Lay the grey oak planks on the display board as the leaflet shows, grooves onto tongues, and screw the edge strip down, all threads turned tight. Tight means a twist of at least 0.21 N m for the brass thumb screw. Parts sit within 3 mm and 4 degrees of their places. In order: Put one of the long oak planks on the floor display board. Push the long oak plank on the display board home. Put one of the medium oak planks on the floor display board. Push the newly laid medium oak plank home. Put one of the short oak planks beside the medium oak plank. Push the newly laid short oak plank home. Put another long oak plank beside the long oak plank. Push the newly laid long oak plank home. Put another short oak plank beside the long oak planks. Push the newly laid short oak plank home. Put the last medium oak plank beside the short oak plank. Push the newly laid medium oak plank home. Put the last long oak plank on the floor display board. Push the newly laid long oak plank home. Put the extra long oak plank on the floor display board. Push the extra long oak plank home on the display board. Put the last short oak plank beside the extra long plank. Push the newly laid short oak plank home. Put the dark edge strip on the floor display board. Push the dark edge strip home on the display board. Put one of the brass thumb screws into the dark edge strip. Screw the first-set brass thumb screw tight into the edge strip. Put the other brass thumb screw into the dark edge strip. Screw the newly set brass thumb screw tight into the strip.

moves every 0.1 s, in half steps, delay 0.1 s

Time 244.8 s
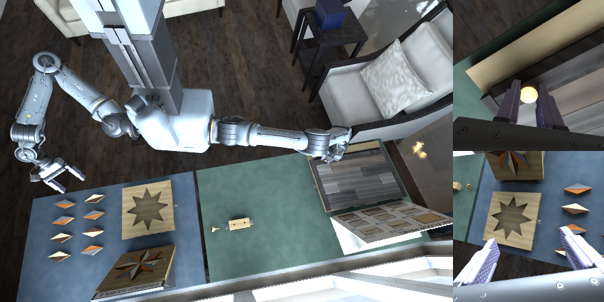C566 R317751322542582461415521451094e308680426 L626823379500600500575500434026e573708350

L503498500500606500500
L503498500500606500500
L503500500500606500500
L503498500500606500500
L503498500499606498500
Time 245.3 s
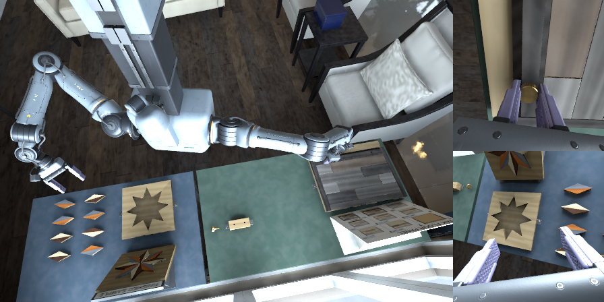C566 R317751322542582461415521451094e308680426 L626823379500600500483500402026e572712347

L503498500499606498500
L501500502500606500500
L501500502500606500500
L501500502500606500500
L501500502500606500500
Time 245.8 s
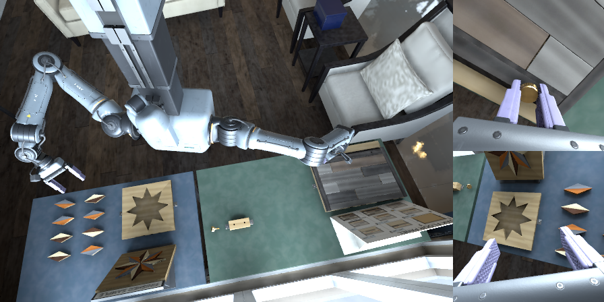C566 R317751322542582461415521451094e308680426 L626823379500600500407500464026e572716344

L503500500500606500500
L503500500500606500500
L503500500500606500500
L503500500500606500500
L503500500500606500500
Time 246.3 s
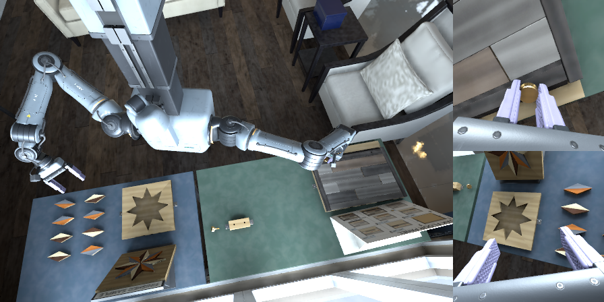C566 R317751322542582461415521451094e308680426 L626823379500600500421500561026e571720342

L503500500500606500500
L503500500500606500500
L503500500500606500500
L503500500500606500500
L503500500500606500500
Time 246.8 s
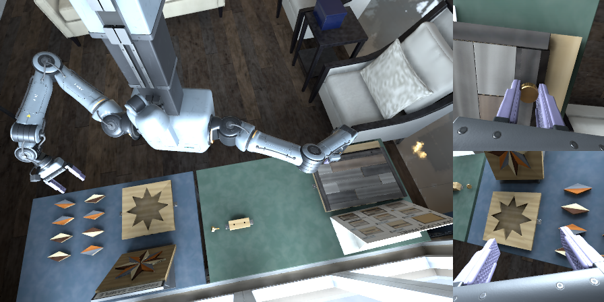C566 R317751322542582461415521451094e308680426 L626823379500600500510500599026e570726341

L503500500500598500500
L503500500500560500500
hold
hold
L503500500500500500500
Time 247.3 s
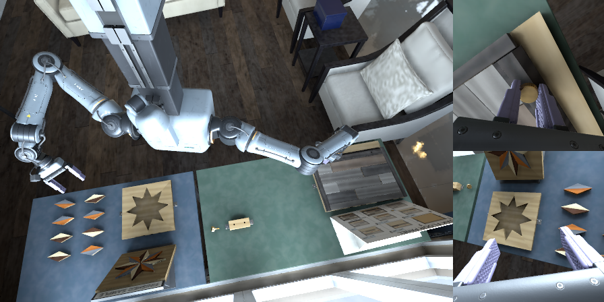C566 R317751322542582461415521451094e308680426 L626823379499600500555500584026e570728340

hold
L503500500499500498511
hold
L503500500500498500500
hold
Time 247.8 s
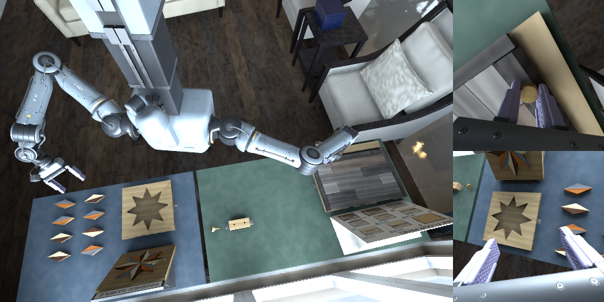C566 R317751322542582461415521451094e308680426 L626823379500600500555500583026e570728340

hold
hold
L499500498500492500500
L500500500500454500500
L500500500500414500500
